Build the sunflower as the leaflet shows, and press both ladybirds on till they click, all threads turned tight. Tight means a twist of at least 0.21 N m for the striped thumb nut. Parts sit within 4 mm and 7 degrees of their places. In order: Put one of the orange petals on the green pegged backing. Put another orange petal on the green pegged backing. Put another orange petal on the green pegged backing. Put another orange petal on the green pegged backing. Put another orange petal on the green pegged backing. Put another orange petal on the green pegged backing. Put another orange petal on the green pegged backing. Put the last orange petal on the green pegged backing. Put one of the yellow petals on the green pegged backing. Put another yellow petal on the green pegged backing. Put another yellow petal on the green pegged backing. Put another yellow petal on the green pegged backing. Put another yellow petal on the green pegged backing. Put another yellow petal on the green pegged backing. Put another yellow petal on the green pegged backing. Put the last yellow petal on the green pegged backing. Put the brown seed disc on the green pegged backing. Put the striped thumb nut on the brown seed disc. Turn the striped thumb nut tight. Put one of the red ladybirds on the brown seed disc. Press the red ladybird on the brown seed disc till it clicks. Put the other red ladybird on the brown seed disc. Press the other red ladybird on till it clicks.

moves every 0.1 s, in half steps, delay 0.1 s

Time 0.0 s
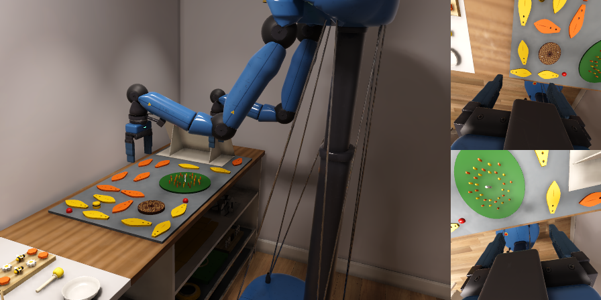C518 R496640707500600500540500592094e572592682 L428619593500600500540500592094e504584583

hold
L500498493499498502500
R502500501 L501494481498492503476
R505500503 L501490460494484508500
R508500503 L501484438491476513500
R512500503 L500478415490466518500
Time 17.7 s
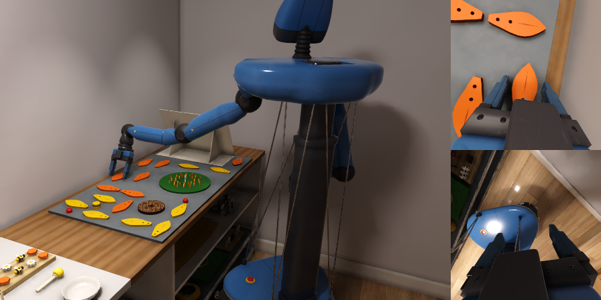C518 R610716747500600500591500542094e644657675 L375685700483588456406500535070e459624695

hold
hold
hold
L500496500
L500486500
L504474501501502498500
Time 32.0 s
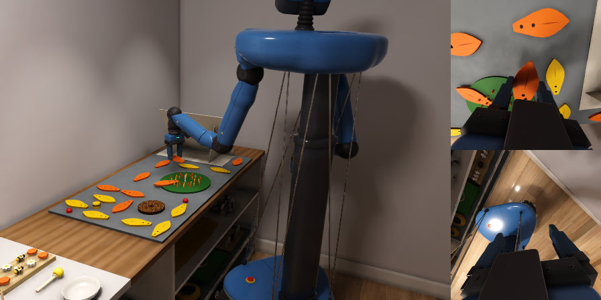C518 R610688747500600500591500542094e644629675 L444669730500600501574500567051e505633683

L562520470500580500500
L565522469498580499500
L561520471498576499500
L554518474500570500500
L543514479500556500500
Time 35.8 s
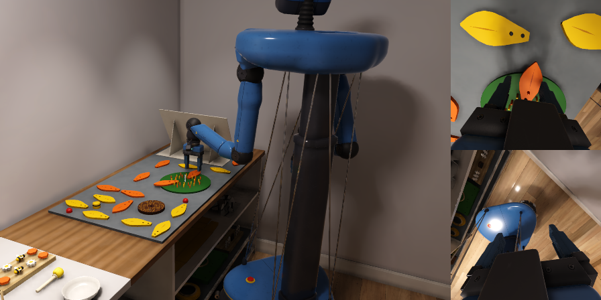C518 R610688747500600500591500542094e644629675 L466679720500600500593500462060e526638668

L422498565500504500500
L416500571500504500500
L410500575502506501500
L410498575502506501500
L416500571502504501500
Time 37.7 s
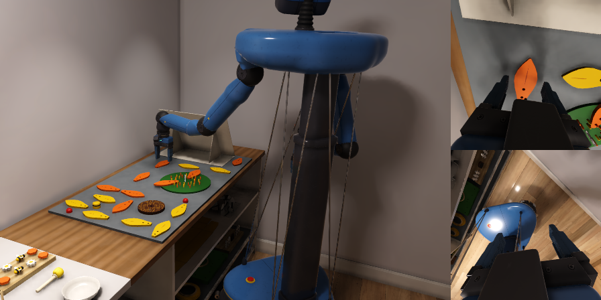C518 R610688747500600500591500542094e644629675 L424680755500600501589500455070e485616703

L503522499497502501500
L500524500
L500520500500500500471
L500512500
hold
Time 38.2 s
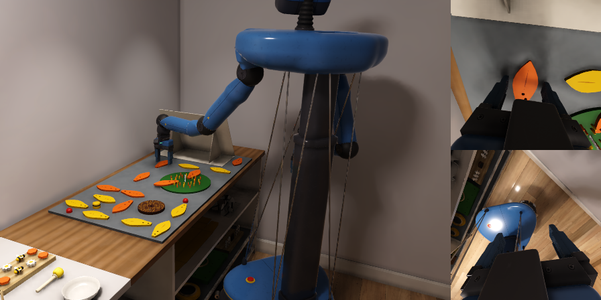C518 R610688747500600500591500542094e644629675 L424685755500600500589500454070e484616704

hold
hold
hold
hold
hold
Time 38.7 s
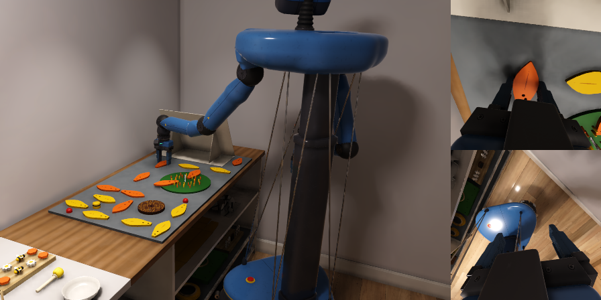C518 R610688747500600500591500542094e644629675 L424686755500600500589500455051e484616704

L500498500
L500486500
L502474497500498500500
L512472482500488500500
L525476464500476500500
L539482442500462500500
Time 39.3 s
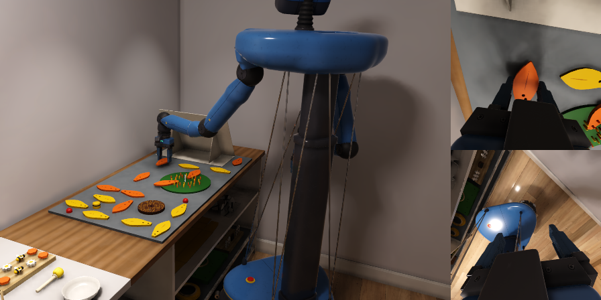C518 R610688747500600500591500542094e644629675 L426681753500600500592500460051e486618702

L550486423498450499500
L559488410498442499500
L564490406498440499500
L562494409498442499500
L554496421498448499500
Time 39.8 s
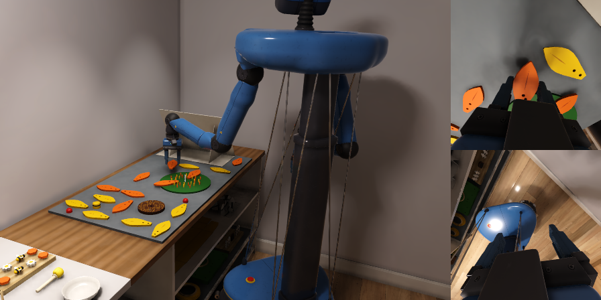C518 R610688747500600500591500542094e644629675 L441677731500600500600500509051e502631686

L543502437500458500500
L530508455500470500500
L518508474498482499500
L509506487498490499500
L503504495
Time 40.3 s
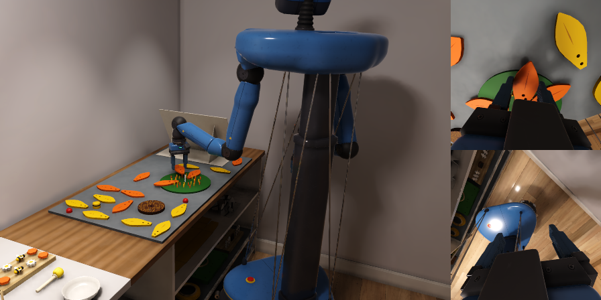C518 R610688747500600500591500542094e644629675 L449678718500600500593500537051e515636675

hold
hold
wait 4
L498504499
L497508498
L498510499
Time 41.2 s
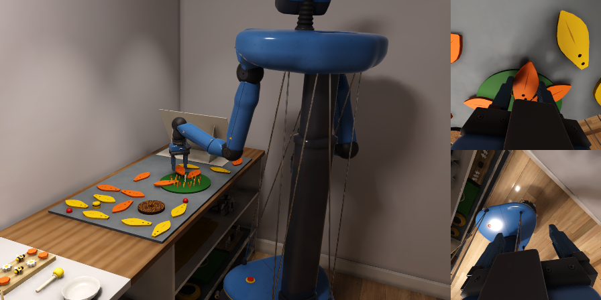C518 R610688747500600500591500542094e644629675 L449679717500600499592500539051e515636675

L500512500
L500516500
L500516500
L500512500
L500508500
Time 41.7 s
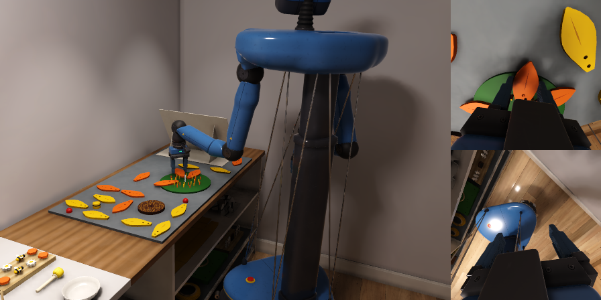C518 R610688747500600500591500542094e644629675 L449683717500600499592500539051e515636674

hold
hold
L500500500500500500510
L500500500500500500509
hold
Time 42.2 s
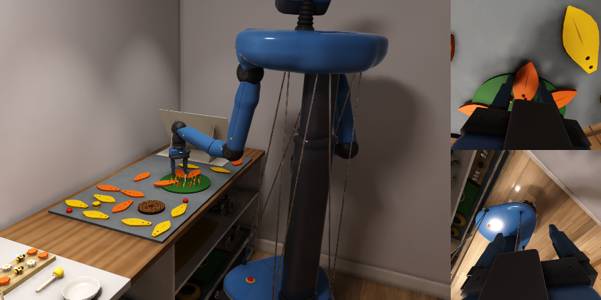C518 R610688747500600500591500542094e644629675 L449684717500600499592500539052e516636674

hold
L500498500
L501484498
L497472498500502500500
L479476495500512500500
L458486491500524500510
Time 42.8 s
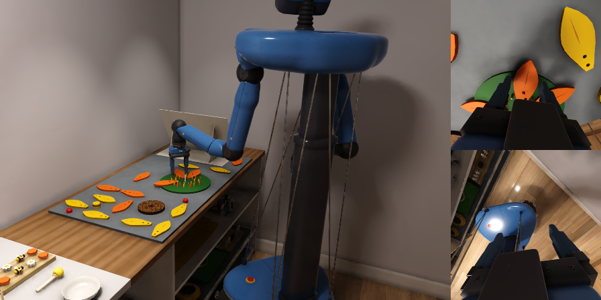C518 R610688747500600500591500542094e644629675 L449681717500600499592500538060e515636675

L432494485501536498500
L411498481501546498500
L399500477500554500500
L395500477500558500500
L401500478502554501500
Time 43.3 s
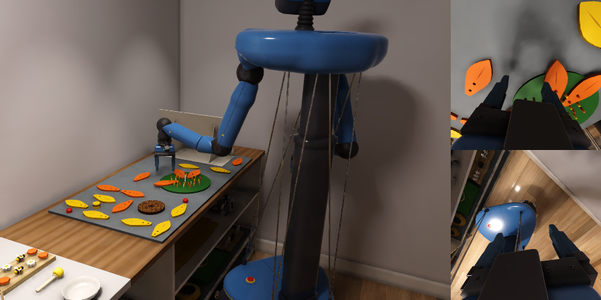C518 R610688747500600500591500542094e644629675 L432679713501600500600499508070e500632679

L410502480501548503500
L431504484501538503500
L451504491500528500500
L470504494500518500500
L483502496501508503500
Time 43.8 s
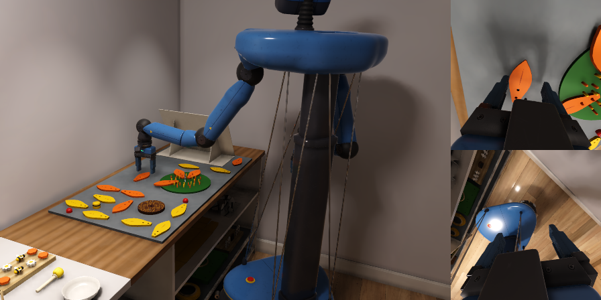C518 R610688747500600500591500542094e644629675 L408680708501600500593499462070e483623681

L494502498
hold
L500498500500500500500
hold
hold
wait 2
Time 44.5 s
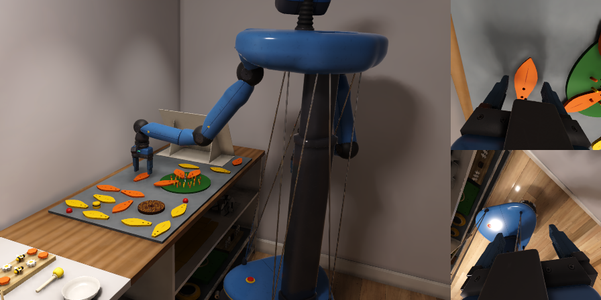C518 R610688747500600500591500542094e644629675 L406680707500600500591500459070e481622682

L502512501
L502522504499500502500
L503526502
L500522500500500500471
L500512500
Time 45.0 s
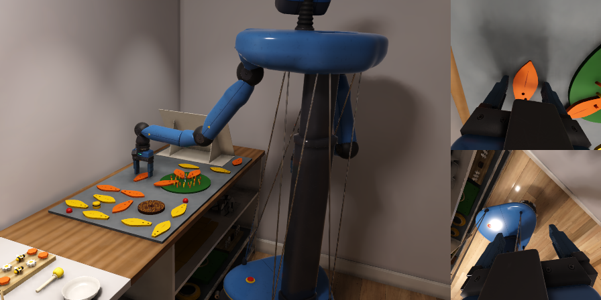C518 R610688747500600500591500542094e644629675 L406685708500600500591500459070e482623682

hold
hold
hold
hold
L500496500
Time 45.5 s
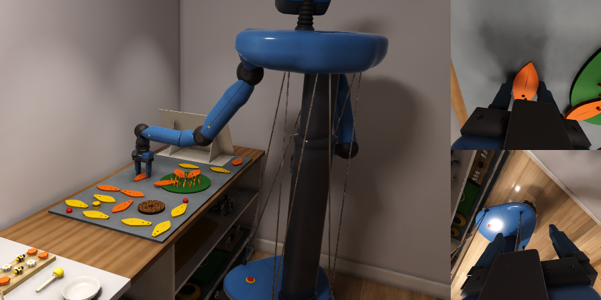C518 R610688747500600500591500542094e644629675 L406686708500600500591500459051e481622682

L500486500
L501476498500498500500
L509474497500486500500
L519478496500472500500
L529484496500454500500
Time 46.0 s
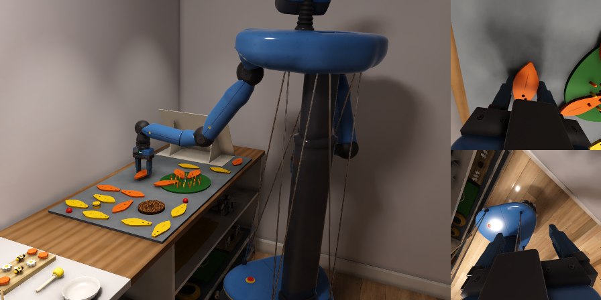C518 R610688747500600500591500542094e644629675 L407681707500600500594500466051e482623681

L538488494500440500500
L543490493500432500500
L548492494498428499500
L549494492499426497500
L547494491501424498500
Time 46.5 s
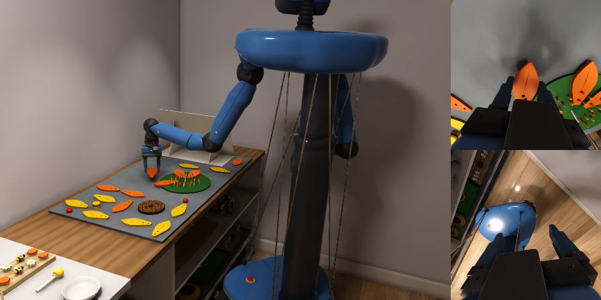C518 R610688747500600500591500542094e644629675 L417678706500600500598501519051e492629679

L547494491500424500500
L548494494500426500500
L543498493500432500500
L539502493500440500500
L531504494501452498500
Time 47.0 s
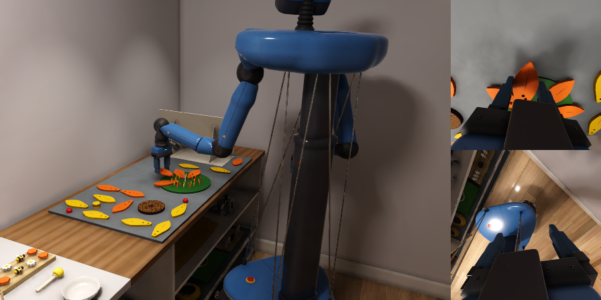C518 R610688747500600500591500542094e644629675 L431677704500600500559500581051e503633675

L521506497501466498500
L513506499500478500500
L507506500500488500500
L503502499
hold
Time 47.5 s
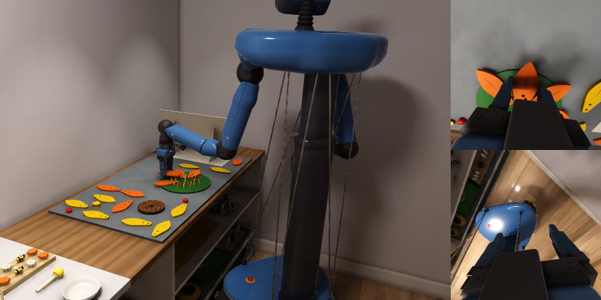C518 R610688747500600500591500542094e644629675 L435679703500600500537500593051e508635674

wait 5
L500504500
L498508499
L498510499
L500512500
L500514500
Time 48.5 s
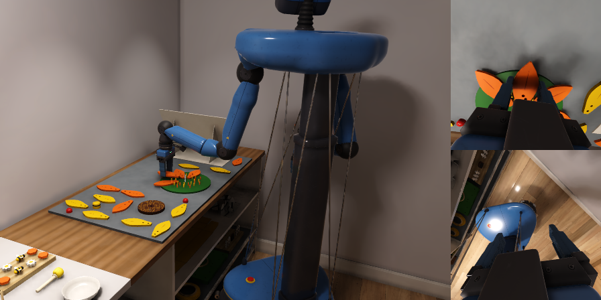C518 R610688747500600500591500542094e644629675 L435680703500600500538500593051e508635674

L500516500
L500512500
L500508500
hold
hold
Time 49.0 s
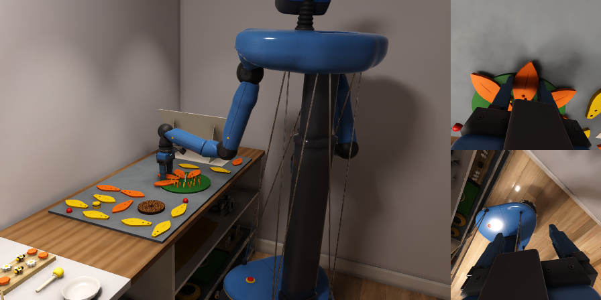C518 R610688747500600500591500542094e644629675 L435684703500600500538500593051e509635674

hold
L500500500500500500510
L500500500500500500509
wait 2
L500490500
L500476500
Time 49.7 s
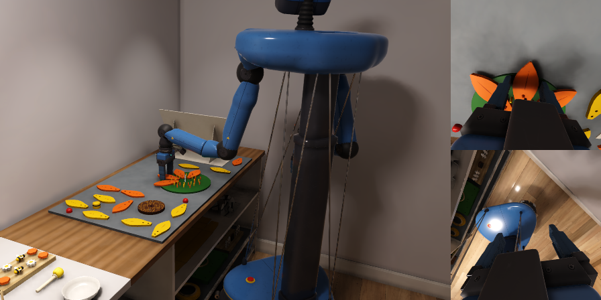C518 R610688747500600500591500542094e644629675 L435684703500600500538500593061e509635673

L508466503502496501500
L524462507504490501500
L543458515510482500510
L563454521513474499500
L580458528516466498500
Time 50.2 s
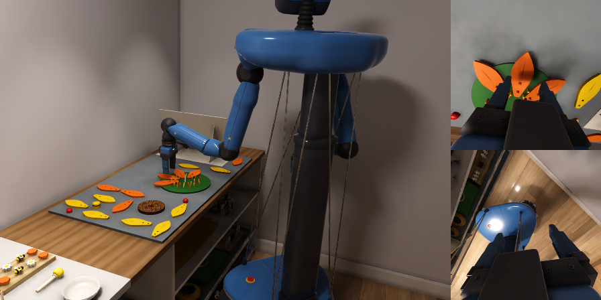C518 R610688747500600500591500542094e644629675 L438676704499600503533497595060e512636673

L593468537519460496500
L601480544522456493500
L602490550521454490500
L598496555520454489500
L596500558519456486500
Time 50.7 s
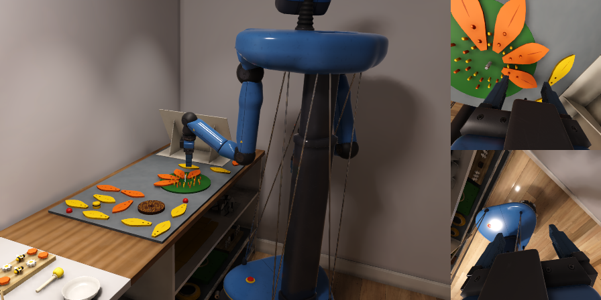C518 R610688747500600500591500542094e644629675 L465667715498598521493479597070e530638665

L595500563518456484500
L595500567516454480500
L592500570513454477500
L589502572511456476500
L584502579512458475500
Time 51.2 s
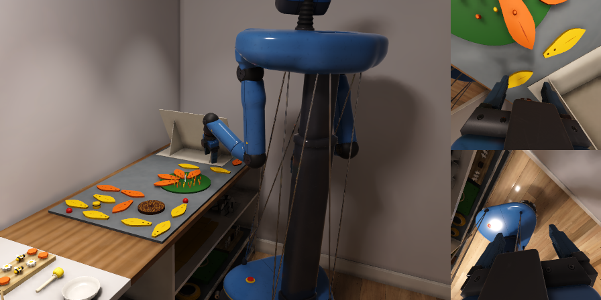C518 R610688747500600500591500542094e644629675 L491667732501594535449471581070e539637654

L583502584509458472500
L580506586506458470500
L577514589504460469500
L570526586502462472500
L558536578501468474500
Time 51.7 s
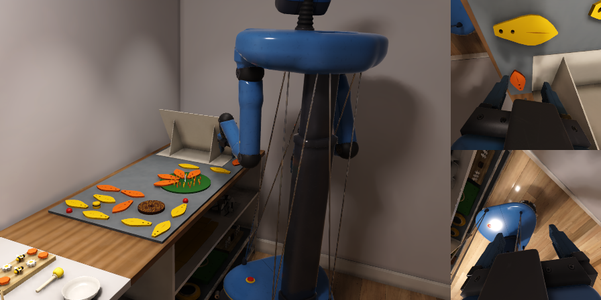C518 R610688747500600500591500542094e644629675 L513668755509590543416484552070e532637657

L545540562500476478500
L528538544498484484500
L518530527500490490500
L509520516501494496500
L504510508
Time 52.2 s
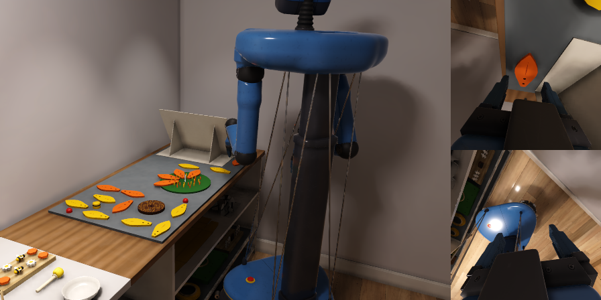C518 R610688747500600500591500542094e644629675 L524678769515588544406500533070e529638666

hold
hold
hold
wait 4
L499512497500498500500
L498524496
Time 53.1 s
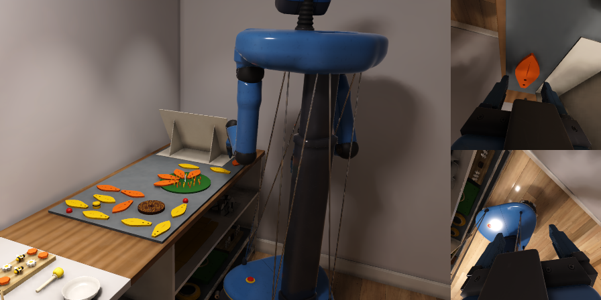C518 R610688747500600500591500542094e644629675 L525679770515588544405500532070e529638666

L498526496
L498520499500500500471
L500512500
hold
hold
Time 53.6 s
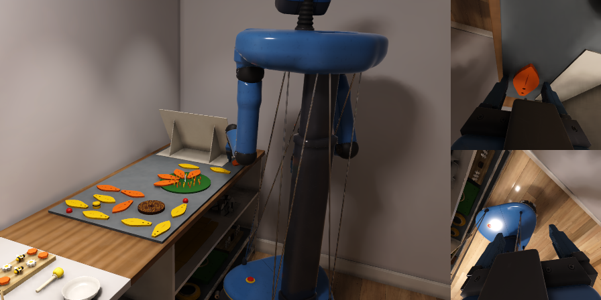C518 R610688747500600500591500542094e644629675 L525685770515588544405500532070e530638665

hold
hold
hold
hold
L500496500
L500486500
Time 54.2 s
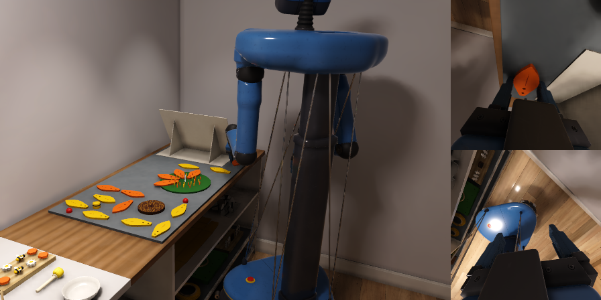C518 R610688747500600500591500542094e644629675 L525685770515588544405500532051e530638665

L498474499500502500500
L496466492500512507500
L490462483499524516500
L485460473498538525500
L478458465497552532500
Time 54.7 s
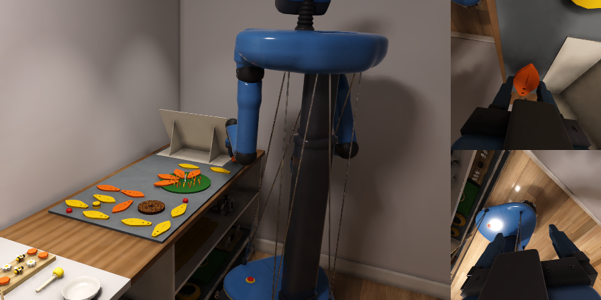C518 R610688747500600500591500542094e644629675 L523676767513590542410492544051e530638665

L474462460496562538500
L474472456493568539500
L473482455491570538500
L471488454490570537500
L470492455488572535500
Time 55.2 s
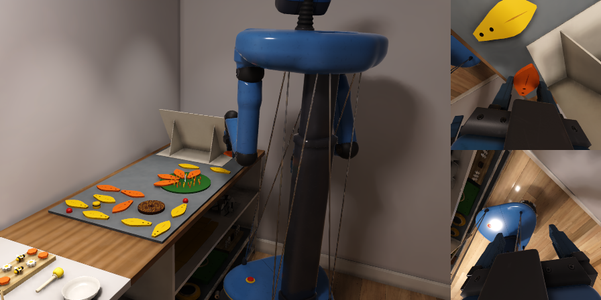C518 R610688747500600500591500542094e644629675 L516668756504595533459472587051e530638663

L472494456486572534500
L473496455485572533500
L473496455483574532500
L470498455481574528500
L470498455480574525500
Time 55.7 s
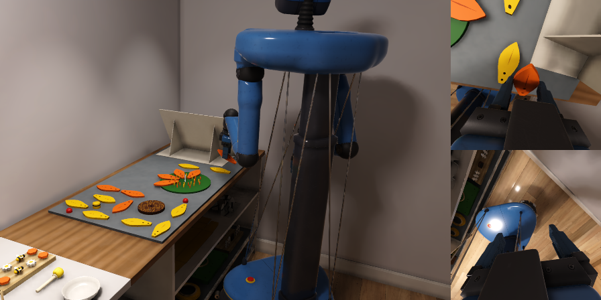C518 R610688747500600500591500542094e644629675 L509667744493597522525481595051e531638659

L473498455477574523500
L473496455474574524500
L472496456475574522500
L472498456473574518500
L471498454472574517500
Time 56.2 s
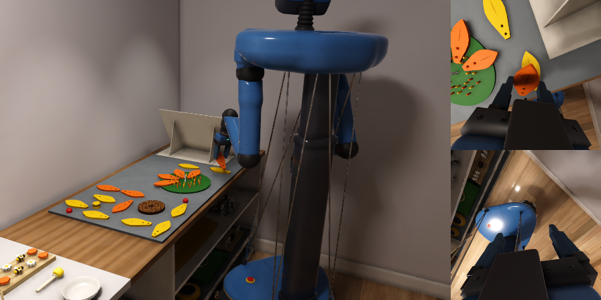C518 R610688747500600500591500542094e644629675 L501666732482598510582510556051e533637655

L471498454470574516500
L473498455468574515500
L473498455465574512500
L470500455464572510500
L470504455463572508500
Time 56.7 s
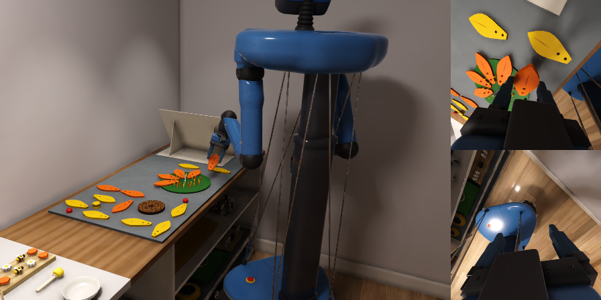C518 R610688747500600500591500542094e644629675 L492666718470595496593528477051e535636650

L473512455461572507500
L473520455461568505500
L475526459462562503500
L478532465466556501500
L482534473473544501500
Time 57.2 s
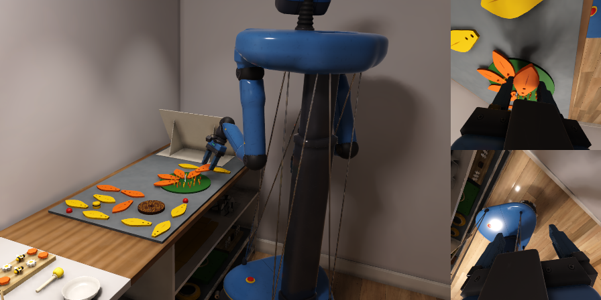C518 R610688747500600500591500542094e644629675 L485670707461591486562515423051e539635644

L489530480480530501500
L493520488488518499500
L497512493496510499500
hold
L500500500
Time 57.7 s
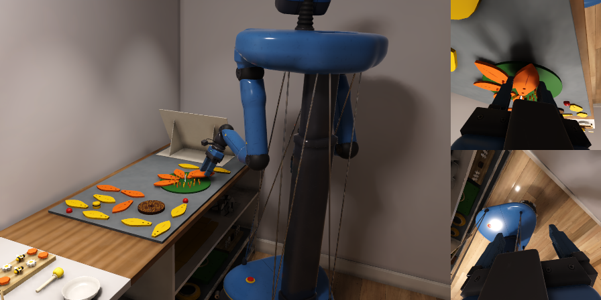C518 R610688747500600500591500542094e644629675 L482677702457588482539501408051e541634641

hold
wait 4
L502504501
L503508502
L503510499
L501512498
